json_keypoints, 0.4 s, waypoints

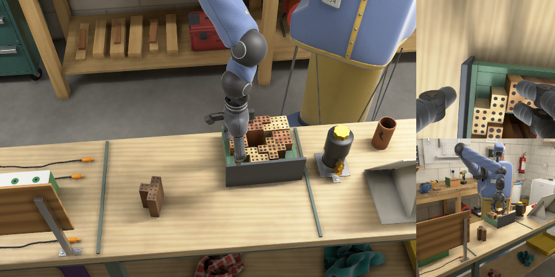R 771 -95 153, 0 1 -100, -80 -60 0, 72, tips 0 -48 176, 15 47 178, -15 46 178. Base. Camera 1534 279 1258, -53 -33 -78, -49 87 -3
{"arm": {"points": [771.8, -95.9, 272.8, 808.1, -67.0, 152.9, 734.7, -122.4, 152.6], "thumb": [0.0, -47.8, 176.3], "index": [15.2, 46.8, 177.7], "middle": [-15.2, 46.4, 177.7]}, "base": [0.0, 0.0, 0.000]}

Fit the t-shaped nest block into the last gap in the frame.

{"arm": {"points": [829.1, -143.7, 267.5, 875.1, -136.2, 147.7, 784.2, -150.4, 147.3], "thumb": [0.0, -48.1, 176.3], "index": [15.2, 47.2, 177.7], "middle": [-15.2, 46.8, 177.8]}}
